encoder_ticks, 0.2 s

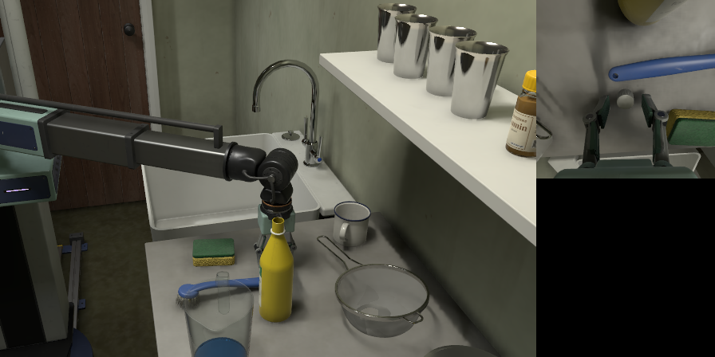R joints -56 90 191 191 0 -90 60, 515 702 30, 0 0 -100, -6 -100 0, 52. Torso joints 676. Base. Camera 1453 413 770, -84 24 -48, 27 96 2
1406,3073,191,191,2047,1021,2732,52,676,0,0,2048

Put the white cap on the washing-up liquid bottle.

1406,3063,191,191,2047,1032,2732,52,676,0,0,2048
